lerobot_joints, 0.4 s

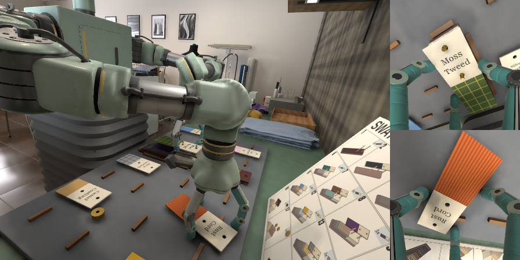R joints 78 25 -86 66 -131 101 117, 610 -184 30, 0 0 -100, 29 96 0, 92, tips 0 -55 147, 47 27 147, -47 27 147. L joints 81 18 -89 108 -134 111 -36, 430 26 79, 0 0 -100, 1 -100 0, 75, tips 0 49 147, 38 -21 147, -39 -22 147. Torso joints 346. Base. Camera 693 -482 330, -39 86 -34, 90 44 8
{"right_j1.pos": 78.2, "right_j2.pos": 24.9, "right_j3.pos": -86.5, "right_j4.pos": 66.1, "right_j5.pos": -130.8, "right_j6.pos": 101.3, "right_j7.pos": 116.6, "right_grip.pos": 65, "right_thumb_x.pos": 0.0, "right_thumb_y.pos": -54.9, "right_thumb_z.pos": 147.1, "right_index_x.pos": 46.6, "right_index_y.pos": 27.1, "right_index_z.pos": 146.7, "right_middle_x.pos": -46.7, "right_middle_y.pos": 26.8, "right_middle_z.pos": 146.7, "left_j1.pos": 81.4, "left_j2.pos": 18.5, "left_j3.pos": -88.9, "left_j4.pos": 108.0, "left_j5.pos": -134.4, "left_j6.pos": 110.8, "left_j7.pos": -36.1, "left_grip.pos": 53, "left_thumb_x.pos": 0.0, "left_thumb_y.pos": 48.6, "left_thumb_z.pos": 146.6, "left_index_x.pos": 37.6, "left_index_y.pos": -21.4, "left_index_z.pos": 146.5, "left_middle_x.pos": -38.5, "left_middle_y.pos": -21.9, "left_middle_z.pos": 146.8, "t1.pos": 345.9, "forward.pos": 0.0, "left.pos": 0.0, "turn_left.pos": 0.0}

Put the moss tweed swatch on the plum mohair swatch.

{"right_j1.pos": 78.2, "right_j2.pos": 24.9, "right_j3.pos": -86.5, "right_j4.pos": 66.1, "right_j5.pos": -130.8, "right_j6.pos": 101.3, "right_j7.pos": 116.6, "right_grip.pos": 65, "right_thumb_x.pos": 0.0, "right_thumb_y.pos": -54.8, "right_thumb_z.pos": 147.1, "right_index_x.pos": 46.9, "right_index_y.pos": 27.8, "right_index_z.pos": 146.5, "right_middle_x.pos": -46.9, "right_middle_y.pos": 27.5, "right_middle_z.pos": 146.7, "left_j1.pos": 79.2, "left_j2.pos": 18.4, "left_j3.pos": -90.2, "left_j4.pos": 107.2, "left_j5.pos": -135.9, "left_j6.pos": 108.8, "left_j7.pos": -35.7, "left_grip.pos": 42, "left_thumb_x.pos": 0.0, "left_thumb_y.pos": 42.6, "left_thumb_z.pos": 146.7, "left_index_x.pos": 38.2, "left_index_y.pos": -18.8, "left_index_z.pos": 146.4, "left_middle_x.pos": -36.9, "left_middle_y.pos": -17.9, "left_middle_z.pos": 146.6, "t1.pos": 345.9, "forward.pos": 0.2, "left.pos": 0.1, "turn_left.pos": 0.0}
